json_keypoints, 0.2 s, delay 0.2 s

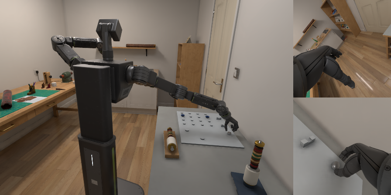R 380 -764 47, 0 0 -100, 35 -94 0, 35, tips 13 15 104, 20 63 106, 5 63 105, -8 34 55, -18 33 50. L 443 264 433, 0 0 -100, -100 0 0, 81, tips 13 10 103, 18 -89 104, 3 -89 105, -11 -90 102, -24 -88 86. Base. Camera -818 -607 626, 88 35 -31, 38 -93 2
{"right": {"points": [380.6, -764.2, 167.2, 370.7, -738.5, 47.2, 390.1, -790.3, 47.2], "thumb": [12.7, 15.1, 104.4], "index": [19.6, 63.1, 105.6], "middle": [5.1, 62.7, 105.3], "ring": [-7.8, 33.5, 55.2], "little": [-17.9, 32.7, 50.4]}, "left": {"points": [443.4, 264.5, 552.9, 392.9, 264.4, 433.0, 493.5, 264.5, 432.8], "thumb": [12.6, 10.3, 103.3], "index": [17.7, -89.0, 104.3], "middle": [3.4, -89.5, 105.3], "ring": [-10.6, -90.1, 102.1], "little": [-23.7, -87.8, 85.8]}, "base": [0.0, 0.0, 0.000]}

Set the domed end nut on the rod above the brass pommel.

{"right": {"points": [380.5, -763.9, 153.2, 370.9, -738.0, 33.1, 390.2, -790.0, 33.2], "thumb": [12.6, 15.6, 104.6], "index": [19.6, 63.6, 105.7], "middle": [5.1, 63.3, 105.4], "ring": [-7.6, 33.5, 55.4], "little": [-17.9, 32.7, 49.6]}, "left": {"points": [443.3, 264.5, 552.9, 392.9, 264.3, 433.0, 493.5, 264.4, 432.8]}, "base": [-0.1, -0.1, 0.000]}
